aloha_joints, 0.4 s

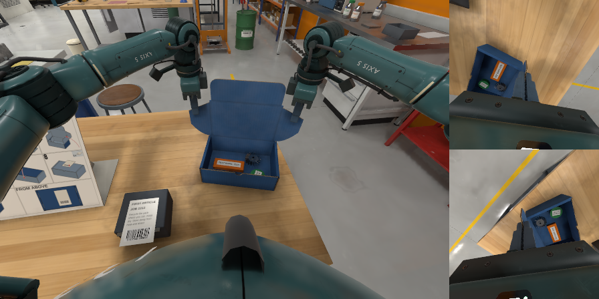R joints 87 30 -80 74 -97 96 -28, 564 -174 198, 4 0 -100, -95 31 -4, 2. L joints 88 22 -81 66 -96 95 -34, 582 131 198, 4 -1 -100, 98 22 4, 2. Torso joints 421. Base. Head 4 47. Camera 109 6 529, 68 5 -73, 7 -100 0
[1.544, 0.381, -1.418, 1.153, -1.670, 1.652, -0.590, 0.02, 1.520, 0.521, -1.389, 1.300, -1.685, 1.682, -0.489, 0.02, 0.421, 0.000, 0.000, 0.000, 0.070, 0.819]

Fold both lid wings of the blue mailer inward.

[1.518, 0.459, -1.406, 1.369, -1.715, 1.620, -0.020, 0.00, 1.494, 0.583, -1.374, 1.497, -1.737, 1.655, 0.072, 0.00, 0.422, 0.000, 0.000, 0.000, 0.069, 0.818]
